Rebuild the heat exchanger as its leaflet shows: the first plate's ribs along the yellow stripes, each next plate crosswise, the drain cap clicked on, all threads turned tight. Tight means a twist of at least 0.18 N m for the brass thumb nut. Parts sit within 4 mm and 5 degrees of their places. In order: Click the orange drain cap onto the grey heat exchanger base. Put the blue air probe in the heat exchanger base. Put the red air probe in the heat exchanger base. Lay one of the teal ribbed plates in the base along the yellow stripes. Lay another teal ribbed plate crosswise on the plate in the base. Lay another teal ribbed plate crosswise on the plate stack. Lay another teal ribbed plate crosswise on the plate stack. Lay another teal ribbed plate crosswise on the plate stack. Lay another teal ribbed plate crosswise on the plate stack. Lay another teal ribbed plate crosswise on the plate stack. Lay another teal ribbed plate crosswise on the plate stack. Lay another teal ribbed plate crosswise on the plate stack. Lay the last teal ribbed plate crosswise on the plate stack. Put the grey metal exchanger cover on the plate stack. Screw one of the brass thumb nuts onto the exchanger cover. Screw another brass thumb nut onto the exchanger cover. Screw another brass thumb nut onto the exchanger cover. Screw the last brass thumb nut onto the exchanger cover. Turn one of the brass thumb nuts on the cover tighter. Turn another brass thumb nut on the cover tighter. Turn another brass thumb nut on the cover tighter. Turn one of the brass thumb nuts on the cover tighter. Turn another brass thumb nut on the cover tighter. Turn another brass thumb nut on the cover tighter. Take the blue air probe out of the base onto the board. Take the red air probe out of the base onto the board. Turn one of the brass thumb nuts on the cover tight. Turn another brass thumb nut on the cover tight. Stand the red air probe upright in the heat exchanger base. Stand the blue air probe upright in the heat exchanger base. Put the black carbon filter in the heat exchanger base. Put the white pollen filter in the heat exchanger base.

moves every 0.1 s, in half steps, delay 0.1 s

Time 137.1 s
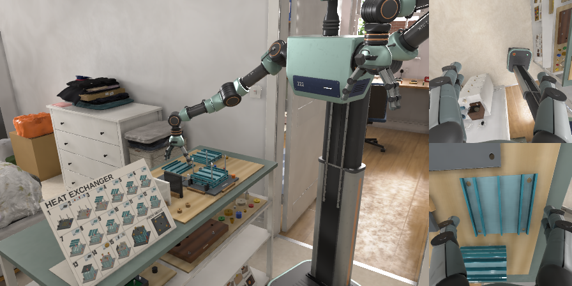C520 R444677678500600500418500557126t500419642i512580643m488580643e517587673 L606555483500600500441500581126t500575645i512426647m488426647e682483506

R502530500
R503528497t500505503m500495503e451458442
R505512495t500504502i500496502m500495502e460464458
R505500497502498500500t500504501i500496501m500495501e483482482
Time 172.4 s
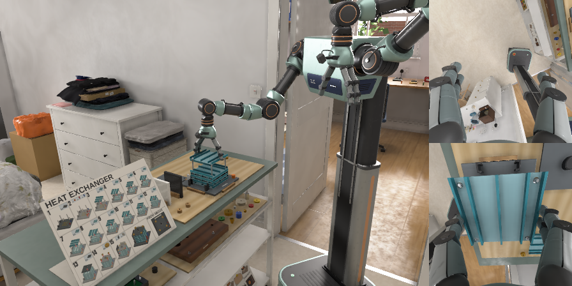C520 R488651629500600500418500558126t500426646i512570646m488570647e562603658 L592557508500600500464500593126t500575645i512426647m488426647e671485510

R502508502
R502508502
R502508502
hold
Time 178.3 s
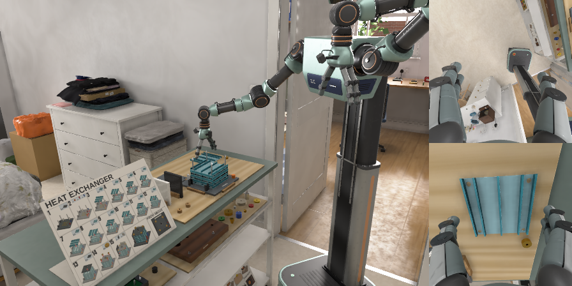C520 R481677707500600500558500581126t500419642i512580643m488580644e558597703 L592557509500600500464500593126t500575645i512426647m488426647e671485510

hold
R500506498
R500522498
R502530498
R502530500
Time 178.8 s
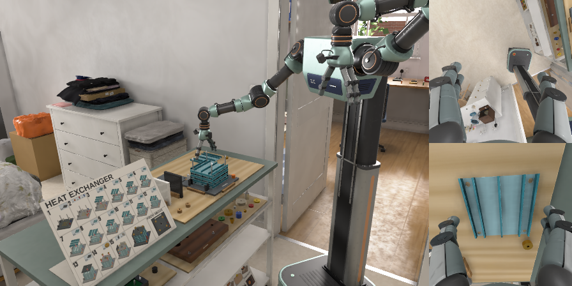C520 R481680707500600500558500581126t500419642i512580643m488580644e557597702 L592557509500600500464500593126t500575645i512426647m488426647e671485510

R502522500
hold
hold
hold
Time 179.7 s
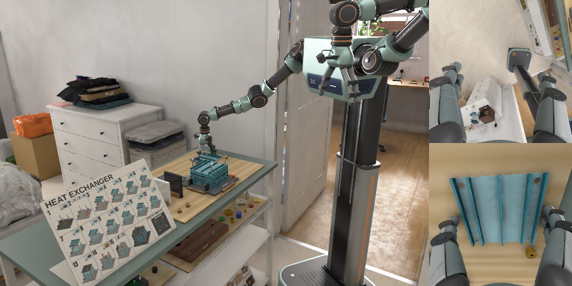C520 R481685706500600500558500581126t500419642i512580643m488580644e555596699 L592557509500600500464500593126t500575645i512426647m488426647e671485510

hold
Rt500507504i500496503m500493503
hold
Ri500495503
Rt500503501i500492502m500496501
Rm500502499
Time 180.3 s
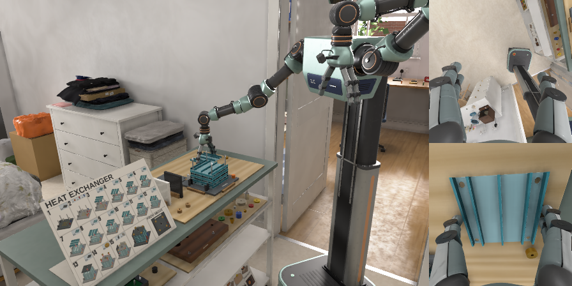C520 R481685706500600500558500581126t500425645i512576646m488575646e555596699 L592557509500600500464500593126t500575645i512426647m488426647e671485510

Rt500501500
Rt500502501i500498501m500496502
Rt500509504i500494503m500489504
Rt500516505i500488504m500484505
Rt500516505i500487505m500487504
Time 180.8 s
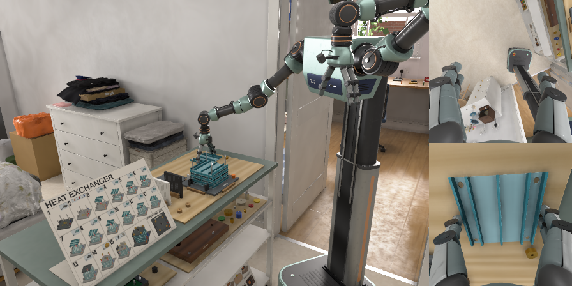C520 R481685706500600500558500581126t500425646i512573647m488573647e555596699 L592557509500600500464500593126t500575645i512426647m488426647e671485510

R502482500t500517505i500486504m500487503
R502448500
R503414495i500487503
R506392481
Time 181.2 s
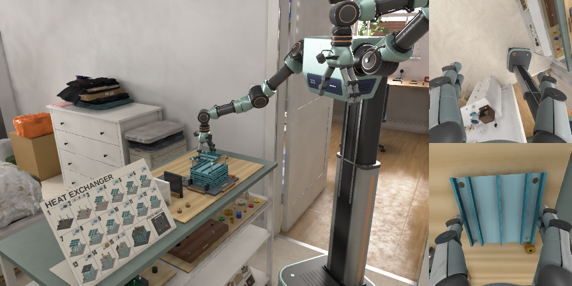C520 R481680706500600500558500581126t500426646i512571648m488571647e557597702 L592557509500600500464500593126t500575645i512426647m488426647e671485510

R509388461
R508396436
R508416416
R510434398500498500500
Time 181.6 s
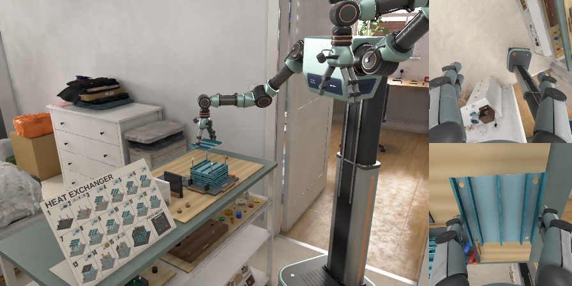C520 R482657698500600500558500581126t500426646i512571647m488571647e561598707 L593557509500600500464500593126t500575645i512426647m488426647e671485510

R512452392
R511460384
R513466386
R513468386
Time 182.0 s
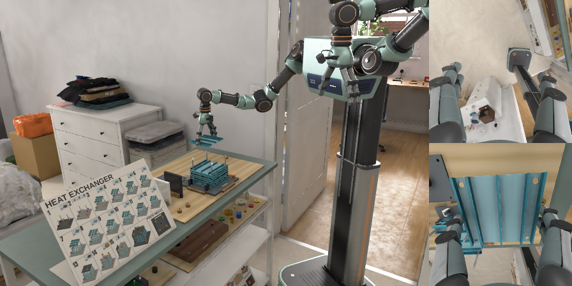C520 R484646674499600501557500582126t500426646i512571647m488571647e560602694 L592557509500600500464500593126t500575645i512426647m488426647e671485510

R513470384
R513472384
R513484384
R512504388
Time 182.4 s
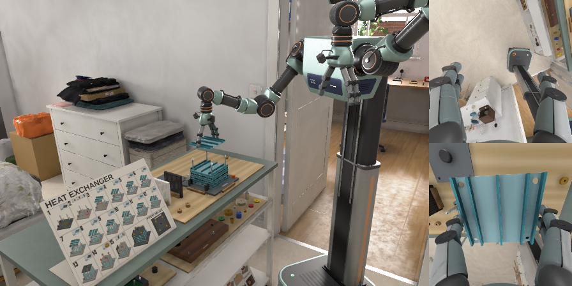C520 R487640649499600500558500582126t500426646i512571647m488571647e559604673 L592557509500600500464500593126t500575645i512426647m488426647e671485510

R509526412
R505544448498500500500
R504542480
hold
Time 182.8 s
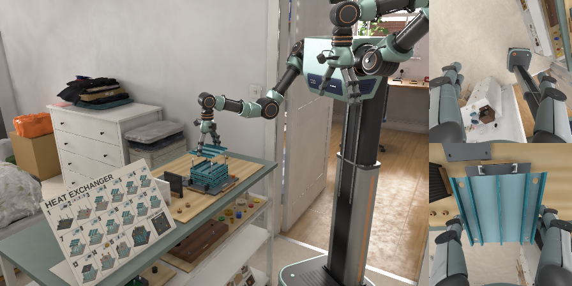C520 R488645629500600500558500582126t500426646i512571647m488571647e561602658 L592557508500600500464500593126t500575645i512426647m488426647e671485510

R501504504
hold
hold
hold
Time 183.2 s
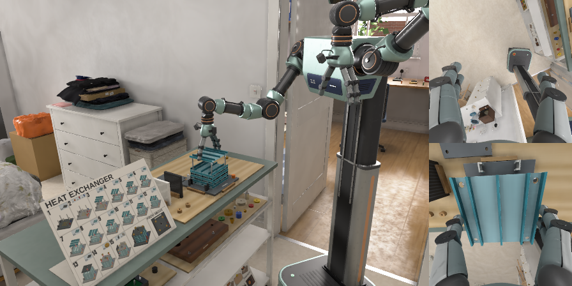C520 R488648629500600500558500582126t500426646i512571647m488571647e561603658 L592557509500600500464500593126t500575645i512426647m488426647e671485510

hold
R503498505
R503502507
R503506505
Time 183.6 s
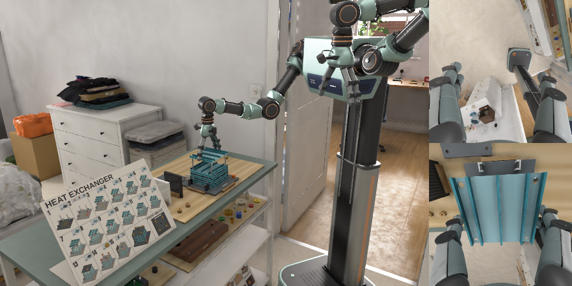C520 R488648629500600500558500582126t500426646i512571647m488571647e562603658 L592557508500600500464500593126t500575645i512426647m488426647e671485510

R502508502
R502508502500500502500
R502508502
R502508502
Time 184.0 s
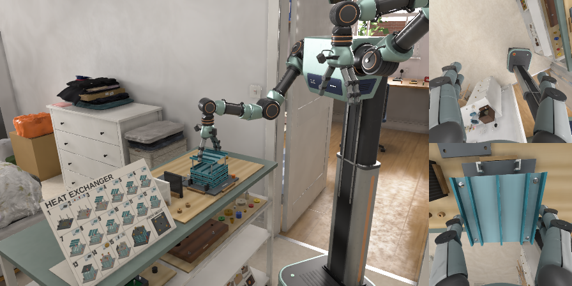C520 R488650629500600500558500582126t500426646i512571647m488571647e562603658 L592557508500600500464500593126t500575645i512426647m488426647e671485510

R502508502m500489503
R502510502
R502510502
R502506502
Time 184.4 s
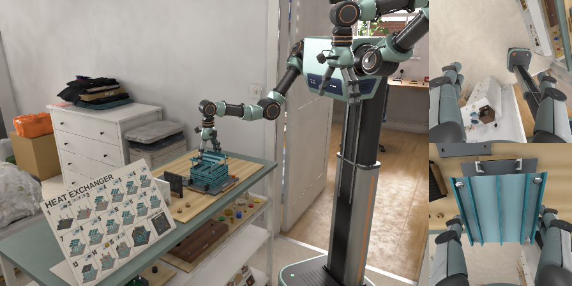C520 R488652629499600500558501582126t500426646i512571647m488571647e563604658 L592557508500600500464500593126t500575645i512426647m488426647e671485510

hold
hold
R502500502
R502516502
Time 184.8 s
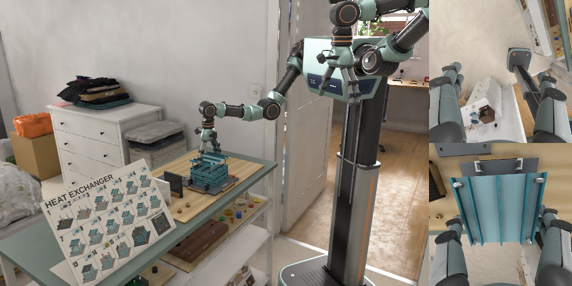C520 R488653629499600500558501582126t500426646i512571647m488571647e563604658 L592557508500600500464500593126t500575645i512426647m488426647e671485510

R502534502
R502538502
R502532502
R502516502
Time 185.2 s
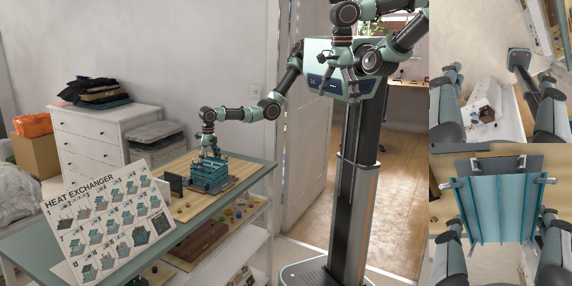C520 R488660629499600500557500582126t500426646i512571647m488571647e563604658 L592557508500600500464500593126t500575645i512426647m488426647e671485510

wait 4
R501500504
hold
hold
hold
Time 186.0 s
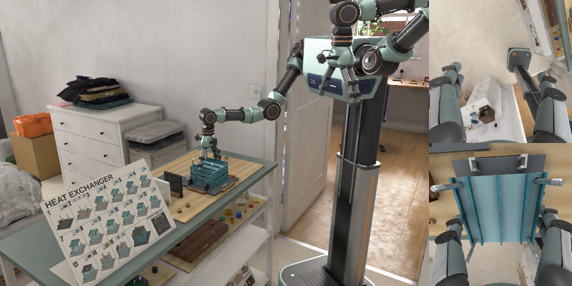C520 R488662629499600500558501582126t500426646i512571647m488571647e563604659 L592557508500600500464500593126t500575645i512426647m488426647e671485510

hold
L499500504
L496504507503502503500
L492510510505506505500
L487516512507508506500
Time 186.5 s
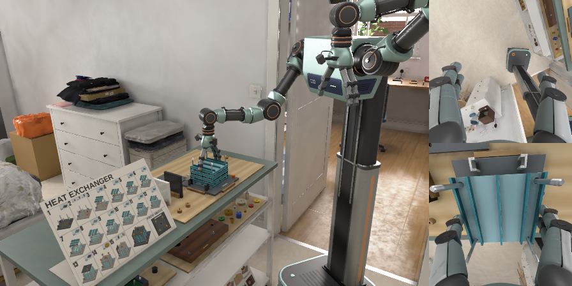C520 R488662629499600500558501582126t500426646i512571647m488571647e563604659 L591558509499600502465498594126t500575645i512426647m488426647e671485510

L482520515509508506500
L478522518510510508500
L475526521512512511500
L474530525513512513500
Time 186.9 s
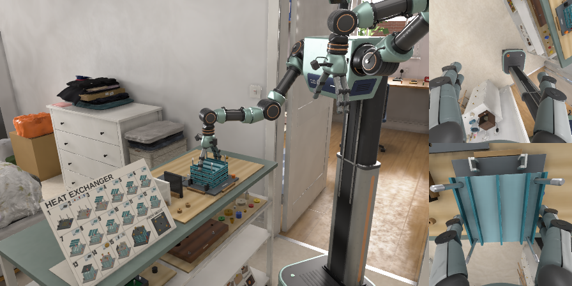C520 R488662629499600500558501582126t500426646i512571647m488571647e563604659 L587563512494599509473490596126t500575645i512426647m488426647e669487508

L472532527515512516500
L469534530517514518500
L464536533518514520500
L464536535520512523500
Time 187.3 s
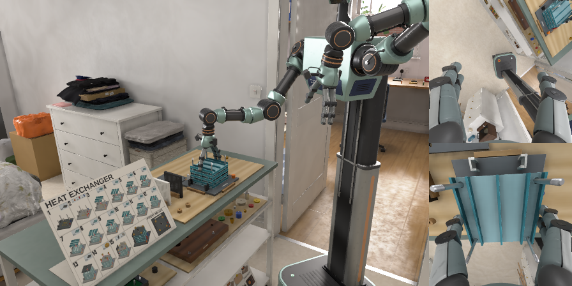C520 R488662629499600500558501582126t500426646i512571647m488571647e563604659 L579570518484596522485475596126t500575645i512426647m488426647e666492503

Rt500518505i500487504m500490503 L461538536519512525500
L461536536519510527500
L461536536520508529500
L462534533518506531500
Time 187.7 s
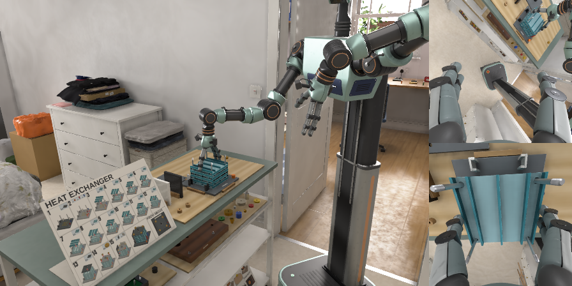C520 R488662629499600500558501582126t500427646i512572647m488572647e563604659 L570579526469587538499460592126t500575645i512426647m488426647e663499497

L463536531517502533500
L463534529515498532500
L464534523515494534500
L466534515513490534500
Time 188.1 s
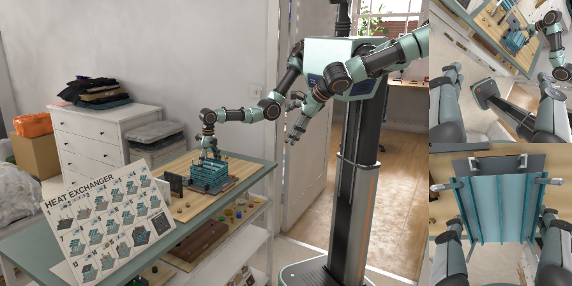C520 R488662629499600500558501582126t500427646i512572647m488572647e563604659 L561586532451572548510450586126t500575645i512426647m488426647e662510492

L472536508509484533500
L478536497505480532500
L484538488502476529500
L491542477499470524500
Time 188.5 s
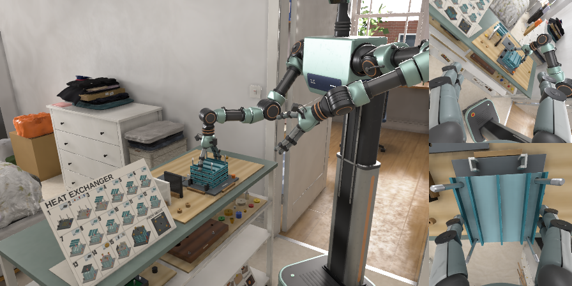C520 R488662629499600500558501582126t500427646i512572647m488572647e563604659 L554594532429554545513447584126t500575645i512426647m488426647e663524488

L496542464500462518500e515548497
L496528454508456508500e514536501
L494510452519456496500e506514501
L491498455525460489500e498498500
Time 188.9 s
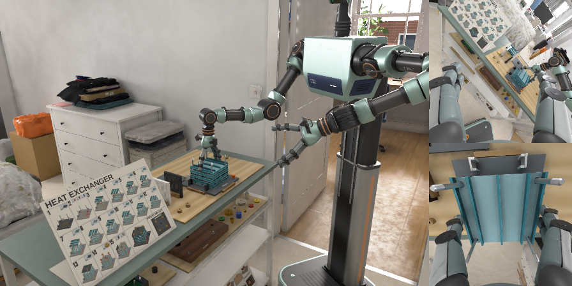C520 R488662629499600500558501582126t500427646i512572647m488572647e563604659 L552602523414545524494444582126t500575645i512426647m488426647e667535487

L493494459527462488500e496492499
L496496462527464488500e496492499
L500500463527464488500e496492499
L506504464528464486500e496492499
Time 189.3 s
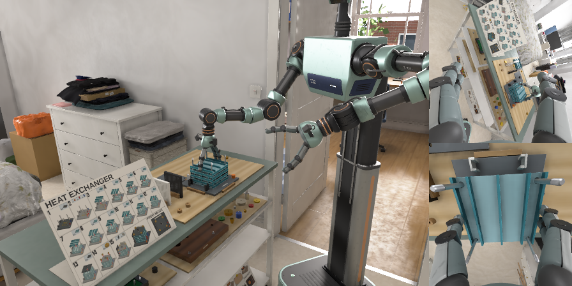C520 R488662629499600500558501582126t500427646i512572647m488572647e563604659 L550602513414550510467430564126t500575645i512426647m488426647e667534487

L510508465528464484500e498492500
L513510470526466483500e498492500
L518512475527466481500
L521514480529468482500
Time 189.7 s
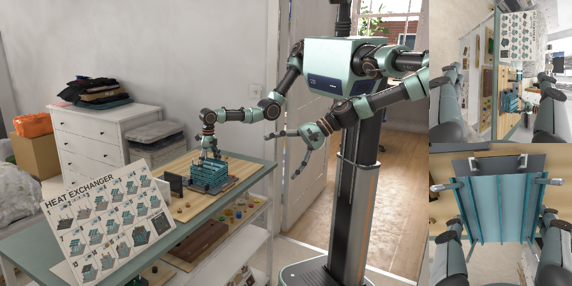C520 R488662629499600500558501582126t500427646i512572647m488572647e563604659 L551605505419559499445425537126t500575645i512426647m488426647e667533487

Ri500485504 L524514485529468480500
L527514490529470480500
L530516494527472479500
L535520489526468477500
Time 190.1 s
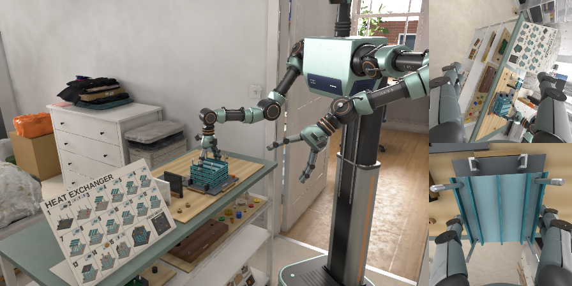C520 R488662629499600500558501582126t500427646i512572647m488572647e563604659 L556609501430571496429430505126t500575645i512426647m488426647e667533487

L545528471523462470500
L559536458520460465500
L566540459516464465500e526550504
L572540473518468465500e521548505
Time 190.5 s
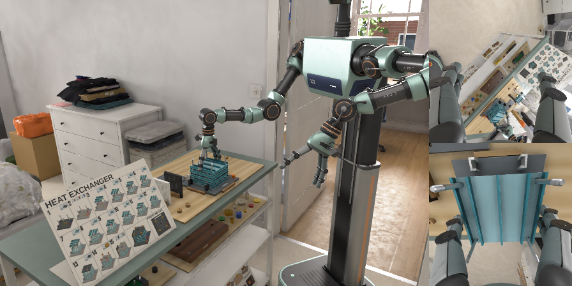C520 R488662629499600500557501582126t500427646i512572647m488572647e563604659 L567617494450586492418450473126t500575645i512426647m488426647e669535488

L572536487520472465500e515542505
L569532503522478466500e515542507
L568528515524482466500e511546506
L562520524525486469500
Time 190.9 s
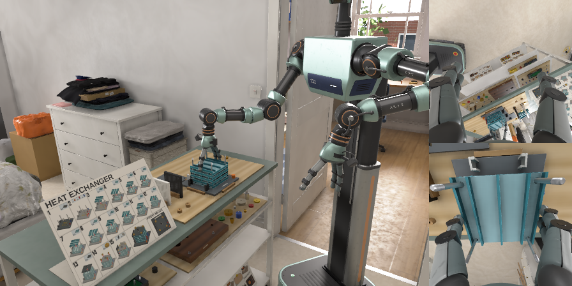C520 R488662629499600500557501582126t500427646i512571647m488572647e563604659 L582626492475597499416478451126t500575645i512426647m488426647e673546489

L555514529523490472500
L541508526515492477500
L527504516505492485500
L515502507498492489500
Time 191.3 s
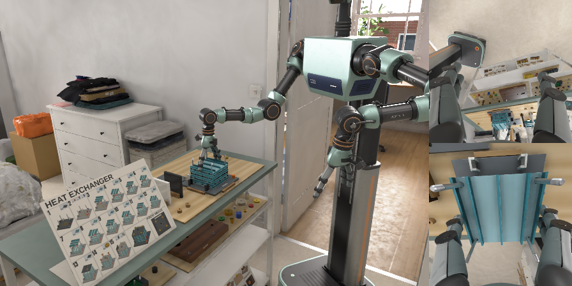C520 R488662629499600500558501582126t500427646i512571647m488572647e563604659 L592630497493599512418501443126t500575645i512426647m488426647e674556491

L506500501493494492500
L500498502491492496500
L500496502491492496500
L500496502493494496500
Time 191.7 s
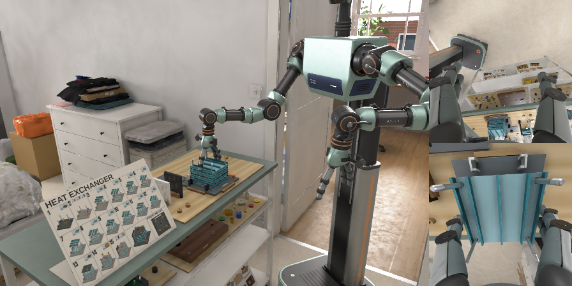C520 R488662629499600500558501582126t500427646i512571647m488572647e563604659 L593630497497600507421502438126t500575645i512426647m488426647e674566494

L500496502495494497500
L498496502494494499500
L497496503494494499500
L499494504494494499500
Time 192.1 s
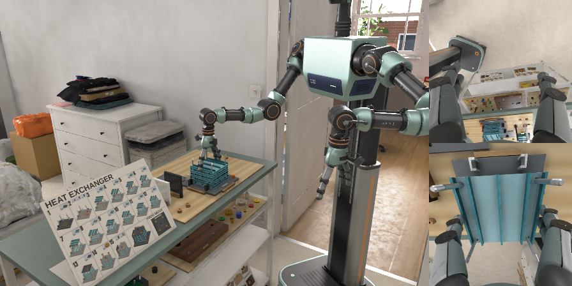C520 R488662629499600500558501582126t500427646i512571647m488572647e563604659 L592630497499600503424501435126t500575645i512426647m488426647e672574497

L502494502496496499500
L502496502498498500500
L502498502498498498500
L502498502
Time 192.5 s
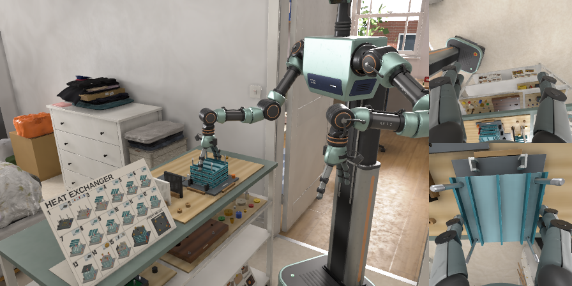C520 R488662629499600500558501582126t500427646i512571647m488572647e563604659 L592629497500600501426500433126t500575645i512426647m488426647e671576498

hold
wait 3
L503496505
L505494507
L503496505
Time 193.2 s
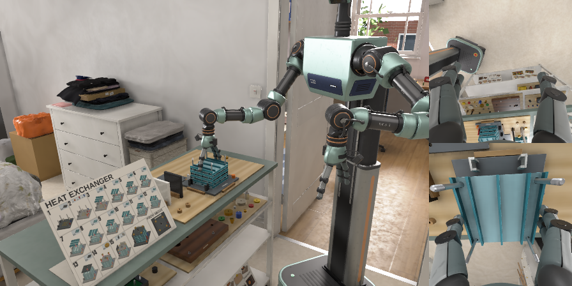C520 R488662629499600500558501582126t500427646i512571647m488572647e563604659 L592629497500600500426500432126t500575645i512426647m488426647e671578499

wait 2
Rt500514504i500487503m500492502
Rt500506502i500495502m500497501
Rt500499500i500501500m500501500
Rt500498499i500502500m500502500
Rt500497498i500503499m500503499
Rt500497498i500503498m500503499
